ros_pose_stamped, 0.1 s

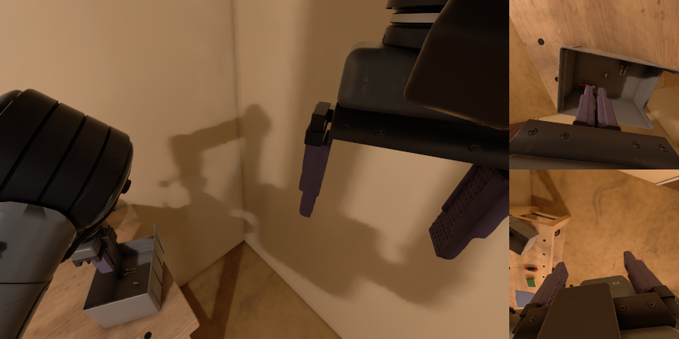R 392 -9 1442, 0 0 -100, 0 -100 0, 94. L 365 502 1059, -4 -1 -100, 77 64 -4, 8. Base. Camera 241 35 1577, 75 32 -58, 39 -92 0
right_pose: {position: {x: 0.3919, y: -0.0085, z: 1.4425}, orientation: {x: 1.000, y: 0.000, z: 0.000, w: 0.000}}
right_gripper: {position: 0.0940}
left_pose: {position: {x: 0.3645, y: 0.5018, z: 1.0590}, orientation: {x: -0.427, y: -0.904, z: 0.014, w: 0.014}}
left_gripper: {position: 0.0078}
base: {forward: 0.0000, left: 0.0000, turn_left: 0.000}

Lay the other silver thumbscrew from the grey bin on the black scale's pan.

right_pose: {position: {x: 0.3921, y: -0.0087, z: 1.4424}, orientation: {x: 1.000, y: -0.001, z: 0.000, w: 0.000}}
left_pose: {position: {x: 0.3646, y: 0.5017, z: 1.0585}, orientation: {x: -0.427, y: -0.904, z: 0.014, w: 0.014}}
left_gripper: {position: 0.0000}
base: {forward: -0.0001, left: 0.0001, turn_left: 0.000}
